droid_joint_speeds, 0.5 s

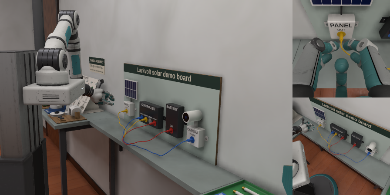R joints -89 48 119 63 -56 131, 257 540 178, 75 47 -47, -1 -70 -71, 30, tips 0 -20 146, 19 -6 147, 17 23 147, 13 -17 93, -27 -9 146. Torso joints 871. Base. Camera 492 -1299 567, 0 98 -19, 100 0 1

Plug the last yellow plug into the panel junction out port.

done
